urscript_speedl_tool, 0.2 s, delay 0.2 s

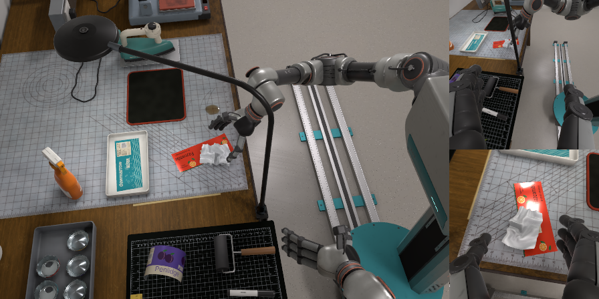R -25 1198 845, -61 79 -13, -34 -10 94, 109, tips 0 -64 145, 23 63 147, 0 63 147, -23 63 147. L 199 986 421, -26 56 79, 96 12 24, 126, tips 0 76 145, 23 -74 147, 0 -74 147, -23 -74 147. Camera 1281, -2 83 56, 100 2 0

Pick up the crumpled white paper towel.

speedl(in_tool([-0.016, -0.001, 0.107, 0.00, 0.00, 0.00]), a=5) # right
rq_move(33) # right
set_thumb([0.000, 0.000, 0.000]) # right
set_index([0.000, 0.000, 0.000]) # right
set_middle([0.000, 0.000, 0.000]) # right
set_ring([0.000, 0.000, 0.000]) # right
speedl(in_tool([0.000, 0.000, 0.000, 0.00, 0.00, 0.00]), a=5) # left
rq_move(0) # left
set_thumb([0.000, 0.000, 0.000]) # left
set_index([0.000, 0.000, 0.000]) # left
set_middle([0.000, 0.000, 0.000]) # left
set_ring([0.000, 0.000, 0.000]) # left
